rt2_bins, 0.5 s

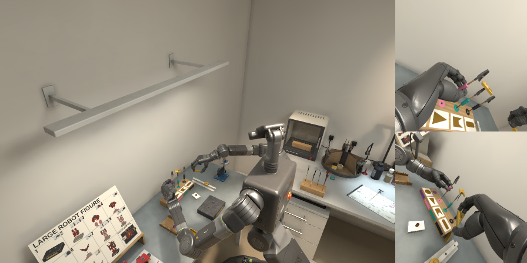R 518 -146 927, 29 24 -93, 71 59 38, 42, tips 15 17 125, 24 75 125, 6 75 125, -10 42 59, -22 40 53. L 611 22 897, 29 -95 -8, -96 -29 -5, 8, tips 15 -35 125, 24 -58 126, 6 -59 125, -10 -41 59, -21 -40 53. Base. Camera -230 941 1961, 50 -72 -48, -82 -57 0

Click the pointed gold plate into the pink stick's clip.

0 128 128 128 128 128 128 182 128 128 128 128 128 128 128 128 128 128 128 128 128 128 128 126 127 123 128 128 128 255 128 128 128 128 128 128 128 128 128 128 128 128 128 128 128 128 128 128
